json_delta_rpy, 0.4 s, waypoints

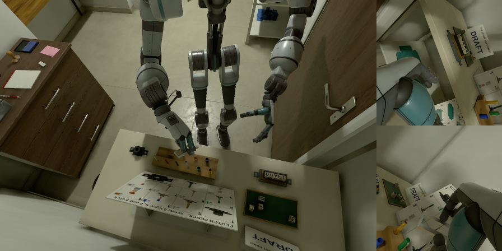R 465 -198 177, 52 8 -85, 74 46 49, 16, tips 24 32 133, 26 83 135, 9 55 79. L 327 121 14, 36 -92 -15, -79 -38 47, 119, tips 21 14 152, 30 -130 154, 6 -130 154. Base. Camera 725 -145 890, -46 -4 -89, 10 99 -10

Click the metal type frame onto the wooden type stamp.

{"right": {"position": {"x": 43.6, "y": 162.4, "z": -4.2}, "rotation": {"roll": 6.1, "pitch": 13.5, "yaw": -18.5}, "grip": 0.01, "thumb": {"thumb_x": 0.0, "thumb_y": 3.9, "thumb_z": -1.6}, "index": {"index_x": 0.8, "index_y": -5.5, "index_z": -1.7}, "middle": {"middle_x": 0.0, "middle_y": 0.0, "middle_z": -0.1}}, "left": {"position": {"x": 0.2, "y": 0.0, "z": 0.4}, "thumb": {"thumb_x": -0.1, "thumb_y": -0.1, "thumb_z": 0.0}, "index": {"index_x": 0.0, "index_y": 0.1, "index_z": 0.0}, "middle": {"middle_x": 0.0, "middle_y": 0.1, "middle_z": 0.0}}, "base": {"forward": -0.1, "left": 0.0, "turn_left": 0.0}}
